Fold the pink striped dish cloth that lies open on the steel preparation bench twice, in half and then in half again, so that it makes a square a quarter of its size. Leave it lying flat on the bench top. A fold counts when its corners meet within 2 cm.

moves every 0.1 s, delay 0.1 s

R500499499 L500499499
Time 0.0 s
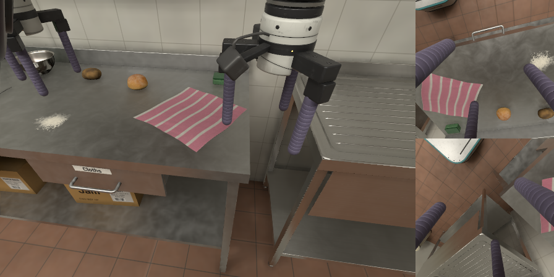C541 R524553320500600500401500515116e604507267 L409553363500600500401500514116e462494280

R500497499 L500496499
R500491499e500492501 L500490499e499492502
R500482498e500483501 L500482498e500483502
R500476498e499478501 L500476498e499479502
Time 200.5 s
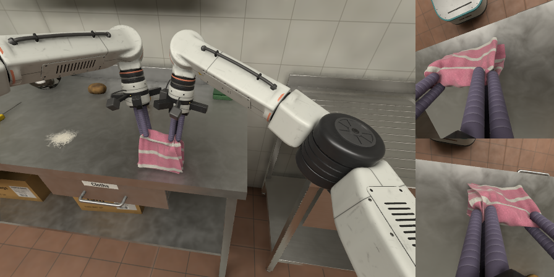C541 R474606372479596481432472432008e555563315 L452605377510596473403515521008e396533310

R499498495500509500500 L501498502500509500500
R499498495500510500500 L502498503500510501500
R500498495500510501500e507501501 L502498503500510501500
R499498495500510501500e506503501 L501498502500510500500
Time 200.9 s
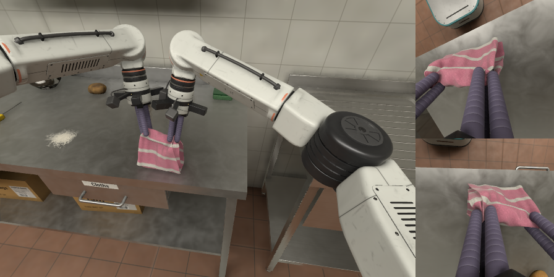C541 R473605371477596484424472441008e559562315 L452605379506596472407515532008e399533312

R499498495500509500500e504501500 L501498502500509500500
R500498497500505500500
hold
R501499498
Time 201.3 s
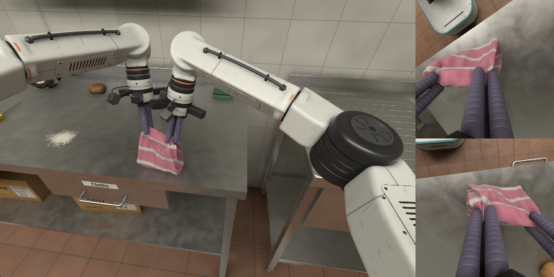C541 R472605370475596486419472449008e561562315 L452605380503596471410515541008e400534313

hold
hold
R501499499
L501498498
R500499499
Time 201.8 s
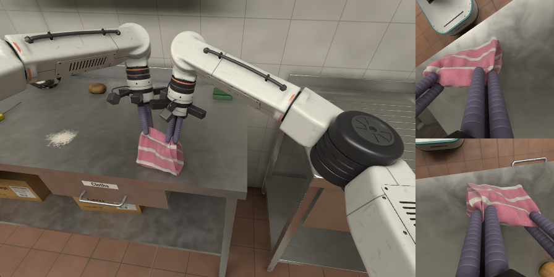C541 R472605370475596486419472449008e562562315 L452605380503596471410515541008e400533313

L501498499
hold
hold
hold
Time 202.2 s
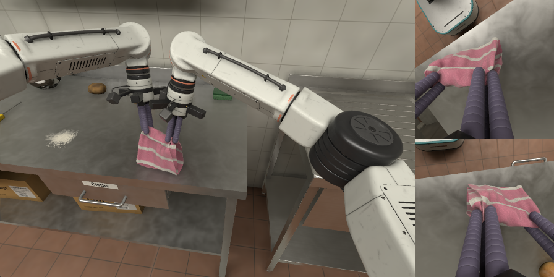C541 R472605370475596486419472449008e561561315 L452605380503596471410515541008e400533313

hold
hold
hold
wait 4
R502503501500498500500 L501503499501499500500
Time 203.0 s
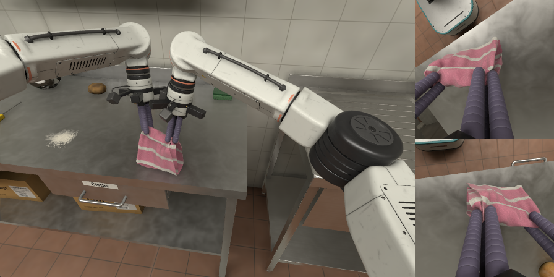C541 R472605370475596486419472449008e561561315 L452605380503596471410515541008e400533313

R503508503500497500500 L501508500501497500500
R503511505500496500500 L501511502500495500500e500510506
R504511508501495500500 L502511505500495499500
R505510511501494500500 L503511506501494499500
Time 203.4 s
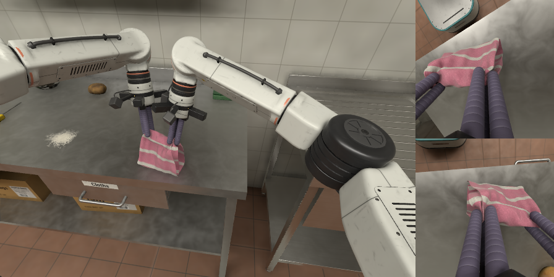C541 R473610373476596485422472444008e559564315 L453610381505596472408515536008e400536314

R505510511501494499500 L503510507502493500500
R505510511502494499500e484510500 L503510507502494500500
R505511511502494500500 L503511507501495500500
R505511512501495500500 L504511508501495500500
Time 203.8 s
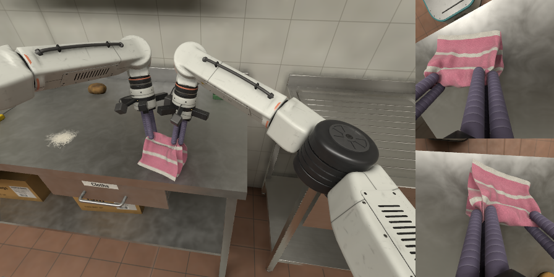C541 R475615378478596484428473436008e554568315 L454615385508596474405515527008e401538316

R505511512502496499500 L504511509502496500500
R504511510502497499500 L503511508502497499500
R505511509502498500500 L503511507502497499500
R505510508502498500500 L503510507502498500500
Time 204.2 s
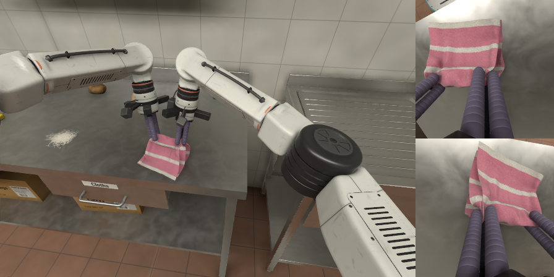C541 R477620384480597485431475432008e549569315 L455620389510597477404515523008e403541318

R505509507 L503509507502499500500
R503505504501499500500 L502505504
hold
L501498498
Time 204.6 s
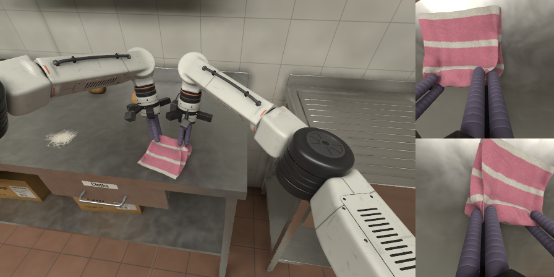C541 R478623386480597486432476431008e547570315 L455623391510597478404515522008e404542319

hold
hold
hold
hold
R501499497
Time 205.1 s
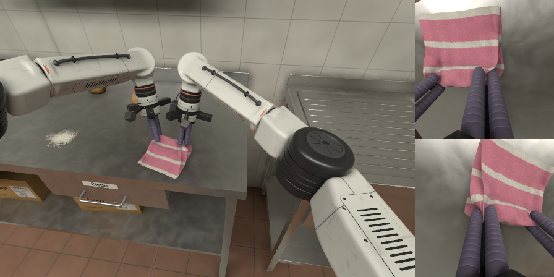C541 R478623386480597486432476431008e547570315 L455623391510597478404515522008e404542319

hold
hold
hold
R500494497500499500500 L500494496500498500500
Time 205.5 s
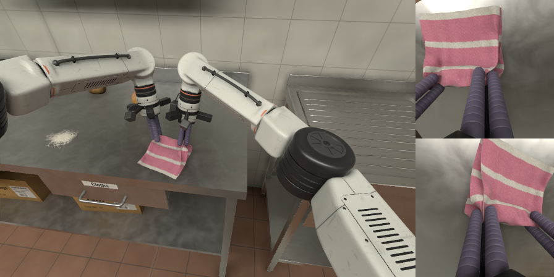C541 R478623386480597486432476431008e547570315 L455623391510597478404515522008e404542319

R500490495501497500500 L500489494500496500500
R500487494501496500500 L500486493501496500500
R501486495501496500500 L499487492501496500500e495498498
R501487496500496500500 L499487492500496500500
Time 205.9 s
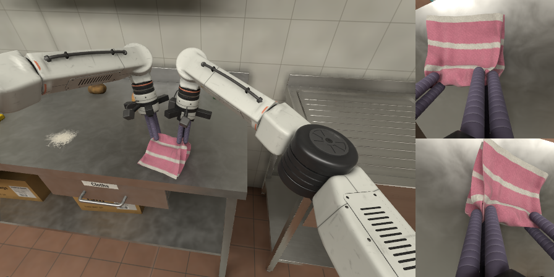C541 R477618385481597486436477427008e547568315 L455618389512597480402515516008e400539316

R500488496500496500500e490498498 L499488493500497500500
R500488495501496500500e492499500 L500488494500497500500
R500489495501497500500 L500489494500497500500
R501493497 L500493495500498500500
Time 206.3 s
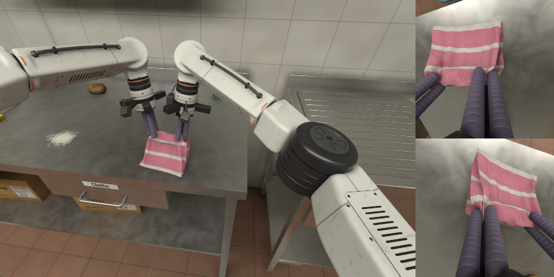C541 R477614384482597485440478423008e547567314 L454614387513597481402515511008e398537314

hold
R501499498 L501499499
hold
hold
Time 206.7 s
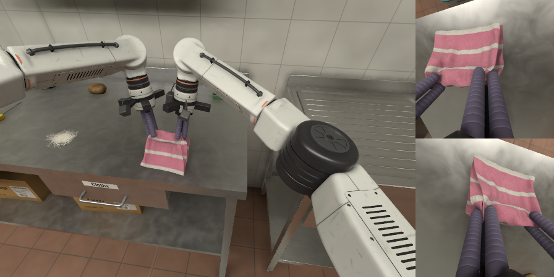C541 R477613384482597485440478423008e547566314 L454613386513597481402515511008e398537313

R501495494499501500500 L500495495500501500500
R500491489498502500500 L500491492499502500500
R499489487498503500500 L499488491498503501500
R499489487498503501500 L499488491497504501500
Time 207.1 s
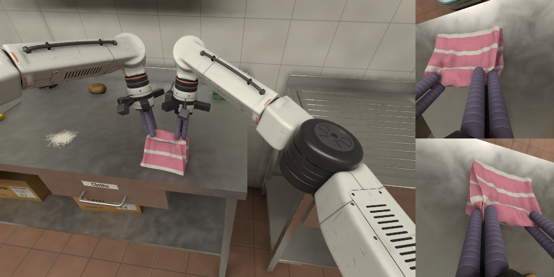C541 R476610380482597484438476426008e549565315 L454610384512597479402515513008e398535312

R500489488497503501500 L500489491497504500500
R500489488497504501500 L500489491497503500500
R499490488498503500500 L499490491498503501500
R500490489498502500500 L500491492498503501500
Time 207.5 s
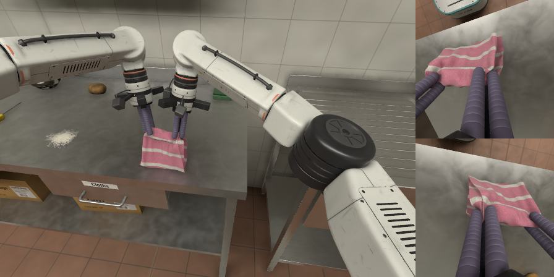C541 R475606376480596482434473430008e552563315 L453606381511596474403515518008e398533311

R500494493 L500494494
hold
hold
hold
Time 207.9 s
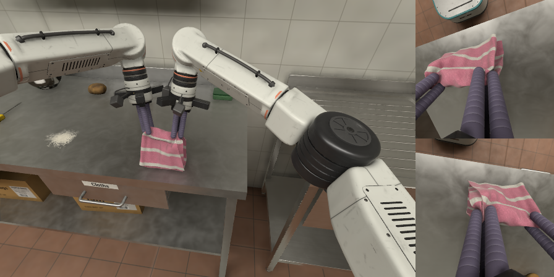C541 R475605375480596480434472431008e553562315 L453605380510596473403515519008e398532311

L501498499
hold
R501498498500501500500
hold
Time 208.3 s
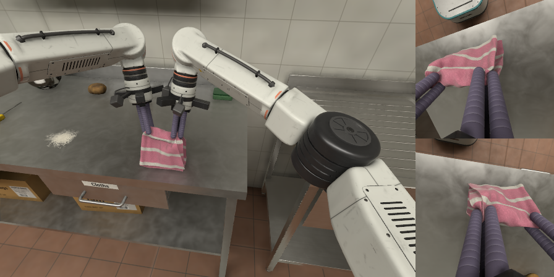C541 R475605375480596480433472431008e553562315 L453605380510596473403515519008e398532311

hold
hold
hold
hold
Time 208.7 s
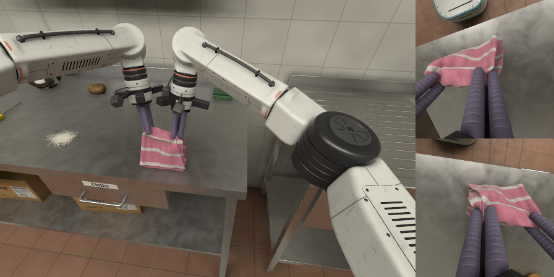C541 R475605375480596480433472431008e553562315 L453605380510596473403515519008e398532311

hold
hold
hold
hold
hold
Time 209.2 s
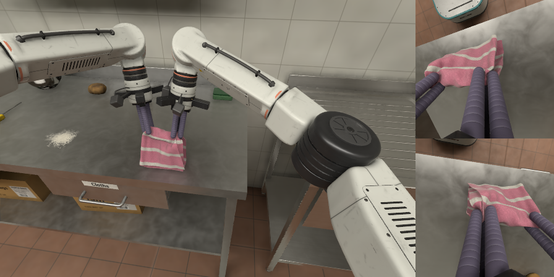C541 R475605375480596480433472431008e553562315 L453605380510596473403515519008e398532311

hold
R501503500501502501500 L501502502500502500500
R501506502501503501500e498509501 L502506505501504500500e505510509
R502507506501501500500 L502508506502501500500
R502508509502498499500 L501508507502497500500
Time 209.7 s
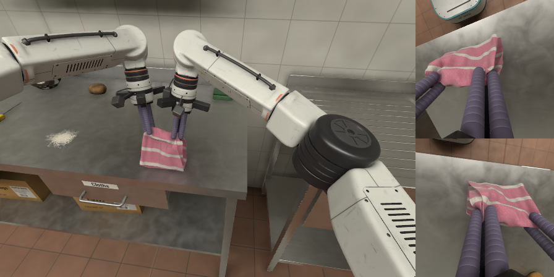C541 R475607376479596482432472433008e553564315 L453607382509596474404515522008e399535313

R503508511502495499500 L501507507502495499500
R504508511502494500500 L503508507502494499500
R504509512503494500500 L503510508503494500500
R505511512504494499500 L503510508504494500500
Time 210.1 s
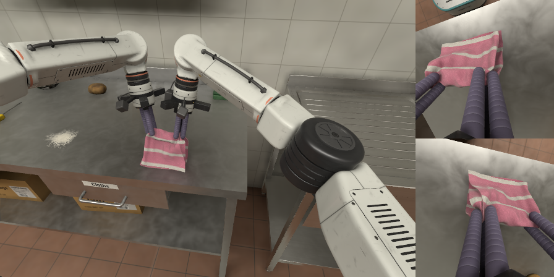C541 R476612382481597483437475426008e547565314 L454612386512597478402515514008e400536314

R504512511505495499500 L503511507504495499500
R504512510505497499500 L502512507504496499500
R503511509505498499500 L502512508505498500500
R503510507504499500500 L502510507505499500500
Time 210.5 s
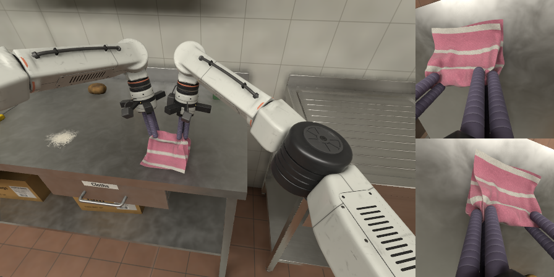C541 R478617388484598488441481421008e544567314 L455617390514598484402515509008e399538314

R503506503 L502506503
R502501500501500500500
R501499498
hold
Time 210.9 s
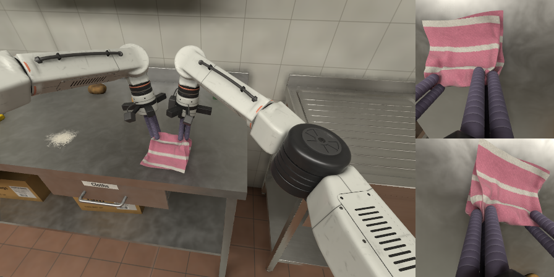C541 R478619389484598490442482421008e544568314 L455619391514598487402515509008e398539315

R502499497500501500500 L501498500500501500500
R503500496500507500500e505506501 L504500502499506500500e509509509
R505501494499513501500 L507501504499513500500e514512513
R506502493499516501500 L509502506499516501500e519511514
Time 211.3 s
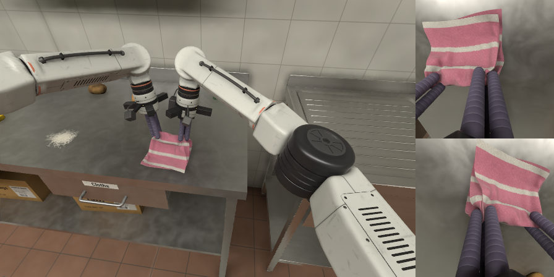C541 R479620388482598491434482427008e549569315 L457620392513598484403516519008e401541317

R506502493499517501500 L510502506499517501500e521511514
R505501491499518501500 L510502505499518501500
R506501491498518501500 L510502504499518501500
R506501491498517501500 L512501504499518501500
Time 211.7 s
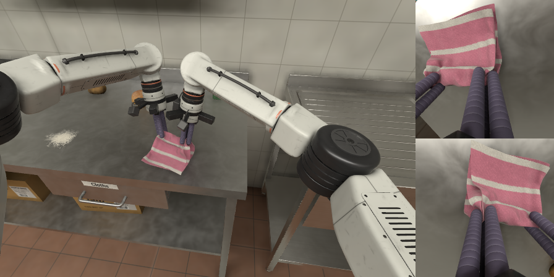C541 R481621385480598495417480448008e560569315 L461621395507598480411515544008e409544322

R506501491498517501500 L513501503499518501500
R506501491498518502500e518503499 L514501502499517501500
R505501490498518502500e517503499 L514501501499517502500
R504502490498517502500e516501498 L513501500499518502500
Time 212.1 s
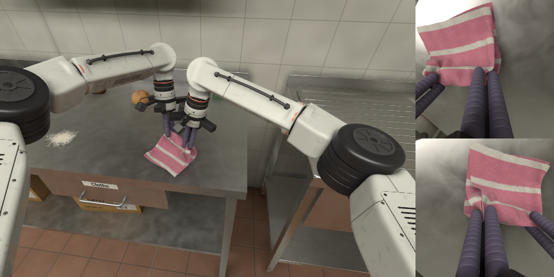C541 R483622381477597498406477473008e569569315 L466622397499597477426515566008e419547326

R504501490498517503500e515500499 L513501498499518503500
R503501489498517503500e517500497 L513501497498517503500
R503500489498517503500e516500497 L514500497498517503500
R502500489497517505500e518503496 L514501496498517505500
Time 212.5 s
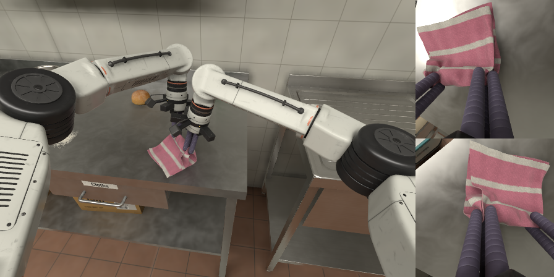C541 R484623377473596502404473499008e577568314 L472623397488596475446515583008e428549328

R502500489497516507500e518505497 L513500496497516507500
R502501490497515508500 L513501495497515508500
R501500491497515510500 L512501495497515509500
R501501490497514510500 L511501494497514510500
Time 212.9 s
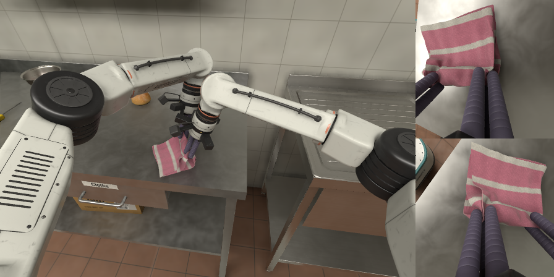C541 R484624373462592506411462524008e587569311 L477624395471593476466514593008e440551330

R501501490498514511500e523513493 L511501493497513511500
R501502492499513512500e525518491 L511501493498513512500e532511500
R501502493499511513500e526519489 L510501494499512513500e532512499
R501501493499510514500e525521488 L509502494499511514500e533513498
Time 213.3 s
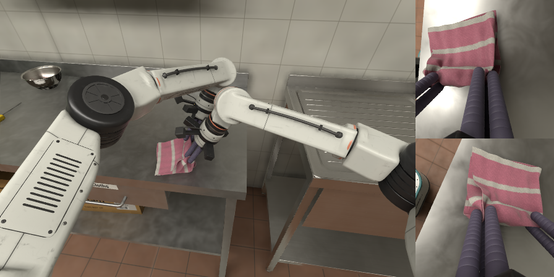C541 R484625370448585513425448542008e598575307 L482624393451585480482513598008e452553329

R501501493499511515500 L509501493499510514500
R501502493499510514500 L508502493499509514500
R500501493500509513500 L508501494500509513500
R500500496500505508500
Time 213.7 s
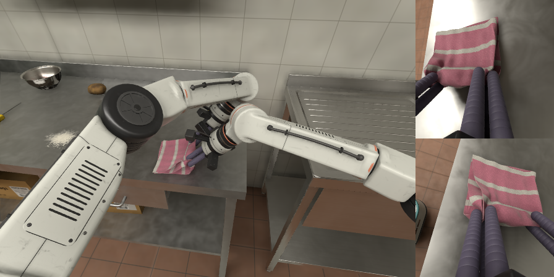C541 R484626367434572521445435552008e609582301 L486626391432572488494512599008e464556328

L500499498500502502500
hold
R498500499
hold
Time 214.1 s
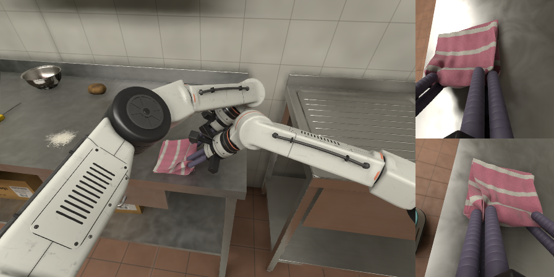C541 R485626367433571521447434553008e610583300 L486626391430571489496512599008e465556327

hold
R498499499 L498499498
hold
L498500499
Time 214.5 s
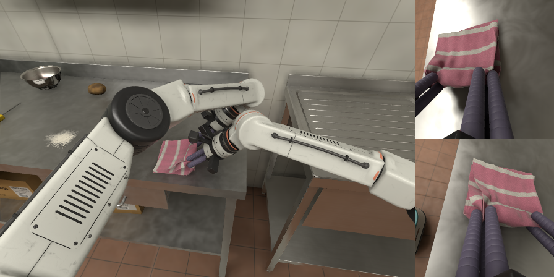C541 R484626367433571521447434553008e609583300 L486626391430571489496512599008e465556328

hold
hold
hold
R500499498500500497516 L500499499500500497516
R502499496499500494531 L502498501500500494531
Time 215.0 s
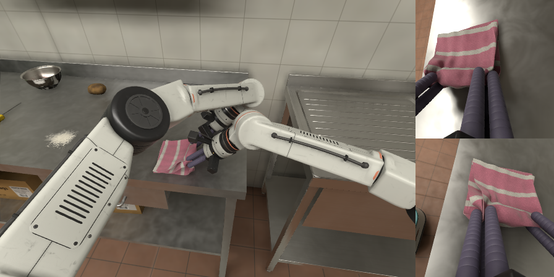C541 R484626367433571521447434553008e609582301 L486626391431571489496512599008e464556328

R506495493499499495500e499495501 L506495504501501495500
R510491490499499497522 L511491505501501497521
R515484490498499499500 L516484505502501498500
R517478491498498500500 L518478505502502500500
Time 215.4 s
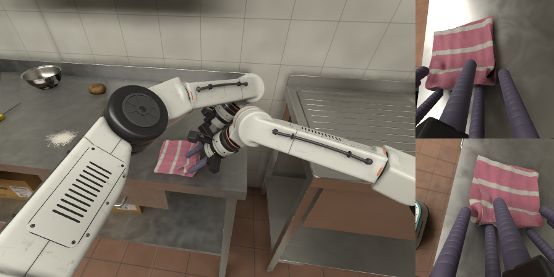C541 R488623364438576520442438553042e612579299 L490624393436576490498511599041e467556327

R515479491498498500500 L515479503502502500500
R510484493e504497497 L511484501502502500500
R504492497499499499500 L504490501
R500497499
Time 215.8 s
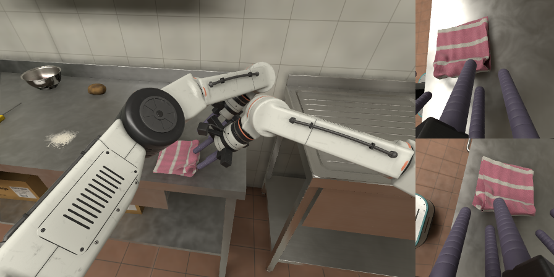C541 R494616362437576517441439554042e615576297 L496616395435576494500508600041e473556325

hold
hold
hold
hold
L498499498
